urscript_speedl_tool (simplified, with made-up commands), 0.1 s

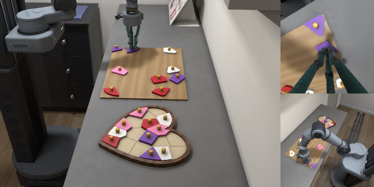R -46 788 1636, 0 100 1, -27 -1 96, 14. Base. Camera 1622, 0 56 83, 100 0 0

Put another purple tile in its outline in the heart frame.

speedl(in_tool([0.001, 0.001, -0.049, 0.00, 0.00, 0.00]), a=5)
rq_move(239)
set_base([0.000, 0.000, 0.00])
